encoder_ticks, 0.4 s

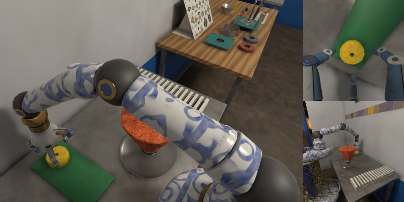R joints 1 69 19 60 -22 54 -72, 657 84 89, 0 0 -100, -1 100 0, 98, tips 0 -57 147, 49 28 147, -49 28 147. Torso joints 591. Base. Camera 182 244 767, 33 -63 -71, -85 -52 7
2065,2828,2266,2736,1798,2667,1231,98,0,-57,147,49,28,147,-49,28,147,591,0,0,2048

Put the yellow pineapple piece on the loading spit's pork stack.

2068,2882,2270,2705,1779,2645,1174,98,0,-57,147,49,28,147,-49,28,146,591,0,0,2048
